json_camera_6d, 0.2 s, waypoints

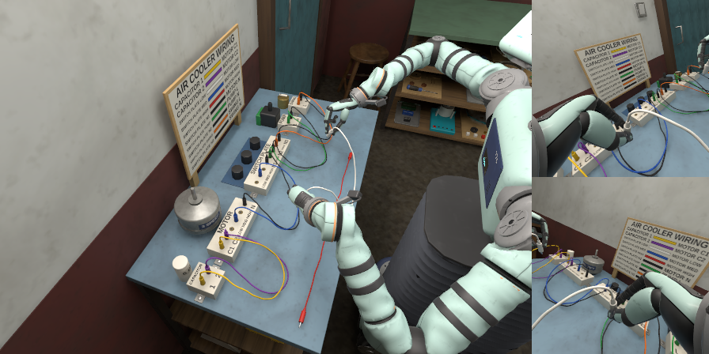R 204 -145 999, -26 91 33, -97 -24 -9, 1, tips 13 30 105, 13 50 107, 6 37 55. L 91 58 818, 11 19 97, 79 58 -20, 1, tips 13 -31 104, 14 -50 107, 6 -38 55. Base. Camera 1581, -2 -68 -74
{"right": {"position": [0.204, -0.145, 0.999], "rotation": [0.001, 0.342, -0.940, -0.966, -0.242, -0.089], "gripper": 0.001, "thumb": [0.013, 0.030, 0.105], "index": [0.013, 0.050, 0.107], "middle": [0.006, 0.037, 0.055]}, "left": {"position": [0.091, 0.058, 0.818], "rotation": [0.601, -0.794, 0.088, 0.791, 0.576, -0.205], "gripper": 0.001, "thumb": [0.013, -0.031, 0.104], "index": [0.014, -0.050, 0.107], "middle": [0.006, -0.038, 0.055]}, "base": [0.000, 0.000, 0.000]}

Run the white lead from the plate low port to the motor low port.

{"right": {"position": [0.205, -0.146, 1.001], "rotation": [0.002, 0.340, -0.940, -0.966, -0.243, -0.090], "gripper": 0.000, "thumb": [0.014, 0.038, 0.102], "index": [0.014, 0.041, 0.103], "middle": [0.006, 0.037, 0.055]}, "left": {"position": [0.092, 0.056, 0.819], "rotation": [0.601, -0.795, 0.088, 0.792, 0.576, -0.205], "gripper": 0.000, "thumb": [0.013, -0.038, 0.102], "index": [0.015, -0.041, 0.104], "middle": [0.006, -0.038, 0.054]}, "base": [0.002, 0.006, 0.000]}
